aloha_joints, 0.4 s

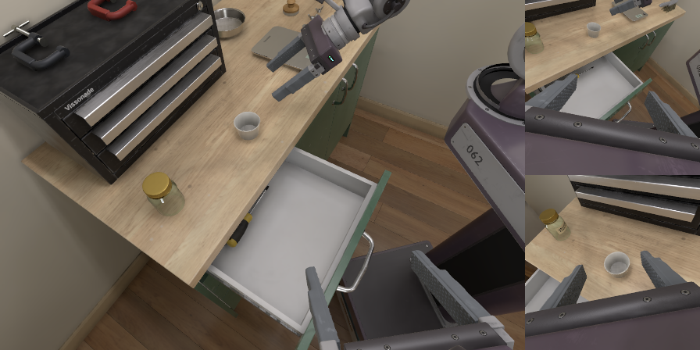R joints 58 35 135 122 46 10, 406 -436 1079, 78 -8 -62, -10 -99 0, 89. L joints 7 31 104 54 72 49, 414 27 1182, -9 -78 -62, -100 9 3, 110. Torso joints 803. Camera 523 79 1517, -6 -53 -85, -97 21 -6
[0.117, 0.544, 1.808, 0.934, 1.256, 0.854, 1.00, 1.011, 0.617, 2.362, 2.122, 0.811, 0.172, 0.81, 0.803]

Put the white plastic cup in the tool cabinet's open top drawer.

[0.116, 0.548, 1.809, 0.936, 1.253, 0.850, 1.00, 1.012, 0.619, 2.361, 2.122, 0.811, 0.172, 0.81, 0.768]
